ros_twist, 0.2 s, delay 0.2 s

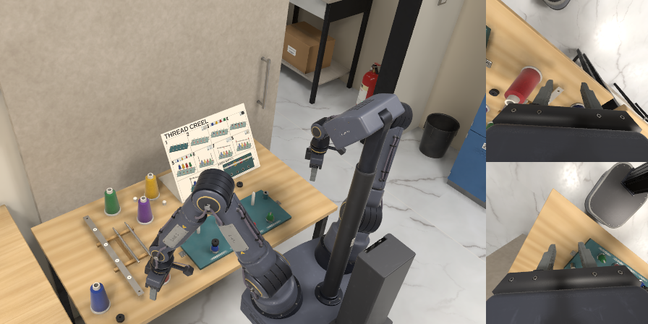R 386 -332 181, 0 0 -100, -65 76 0, 44. L 325 418 104, 12 8 -99, -57 82 0, 55. Base. Camera -525 847 1436, 58 -51 -64, -62 -78 7

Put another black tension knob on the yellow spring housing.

right_twist: {linear: {x: 0.000, y: 0.000, z: 0.000}, angular: {x: 0.00, y: 0.00, z: 0.00}}
right_gripper: {position: 0.044}
left_twist: {linear: {x: 0.061, y: 0.210, z: -0.052}, angular: {x: -0.11, y: 0.19, z: -0.11}}
left_gripper: {position: 0.055}
cmd_vel: {linear: {x: 0.000, y: 0.000}, angular: {z: 0.00}}
